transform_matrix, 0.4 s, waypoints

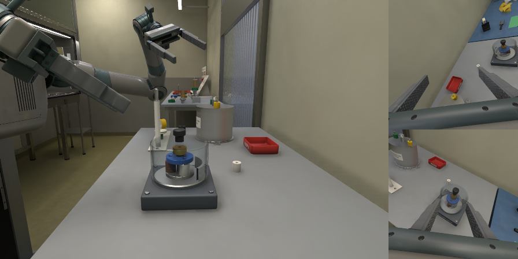R 587 -157 1042, 64 50 -58, 66 -74 10, 65. L 600 261 1173, 81 -38 -45, -56 -74 -37, 128. Base. Camera 822 -513 1088, -25 94 -22, 97 25 0
right matrix: 0.384 0.662 0.644 0.587 0.450 -0.743 0.496 -0.157 0.807 0.099 -0.583 1.042; gripper: 0.065
left matrix: 0.189 -0.556 0.810 0.600 -0.549 -0.743 -0.383 0.261 0.815 -0.372 -0.445 1.173; gripper: 0.128
base: 0.000 0.000 0.000

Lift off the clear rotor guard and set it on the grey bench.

right matrix: 0.607 0.233 0.760 0.650 0.144 -0.972 0.183 -0.101 0.782 -0.002 -0.624 1.017; gripper: 0.047
left matrix: 0.188 -0.557 0.809 0.600 -0.548 -0.743 -0.384 0.262 0.815 -0.371 -0.444 1.172
base: 0.000 0.000 0.001
